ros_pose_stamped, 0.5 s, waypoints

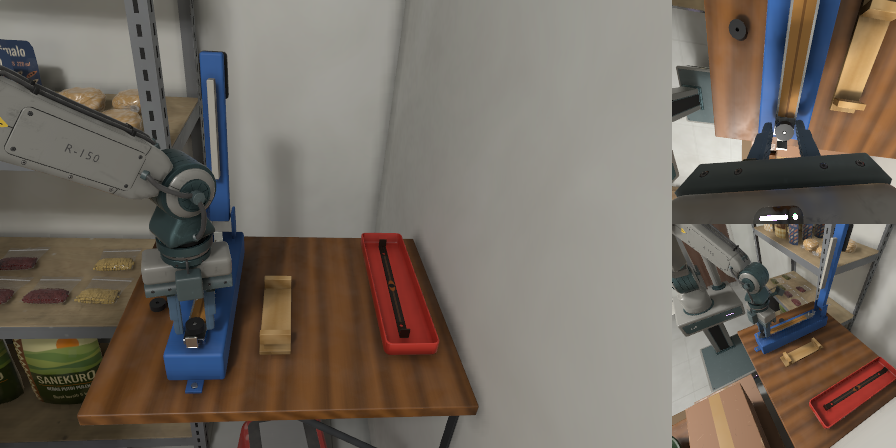R 511 204 88, -1 -1 -100, 98 21 -1, 32. Base. Camera 636 -307 575, 12 84 -53, 99 -10 7
pose: {position: {x: 0.5114, y: 0.2039, z: 0.0881}, orientation: {x: -0.628, y: -0.779, z: 0.004, w: 0.000}}
gripper: {position: 0.0324}
base: {forward: 0.0000, left: 0.0000, turn_left: 0.000}

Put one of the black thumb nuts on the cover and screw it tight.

pose: {position: {x: 0.5113, y: 0.2031, z: 0.0884}, orientation: {x: -0.430, y: -0.903, z: 0.003, w: 0.003}}
gripper: {position: 0.0204}
base: {forward: -0.0002, left: 0.0000, turn_left: 0.000}
